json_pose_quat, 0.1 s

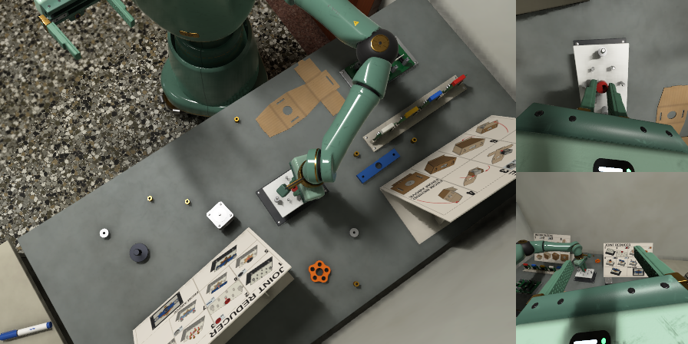R 440 -32 520, 60 78 -14, 79 -57 22, 110. L 572 390 88, 9 -19 -98, -88 -48 1, 20. Base. Camera 806 327 1241, -22 -4 -98, -18 98 0
{"right": {"position": [0.440, -0.032, 0.520], "rotation": [0.222, -0.637, -0.408, -0.615], "gripper": 0.110}, "left": {"position": [0.572, 0.390, 0.088], "rotation": [0.056, 0.855, -0.508, 0.089], "gripper": 0.020}, "base": [0.000, 0.000, 0.000]}

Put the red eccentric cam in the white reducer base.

{"left": {"position": [0.572, 0.390, 0.082], "rotation": [0.055, 0.855, -0.508, 0.089], "gripper": 0.009}}
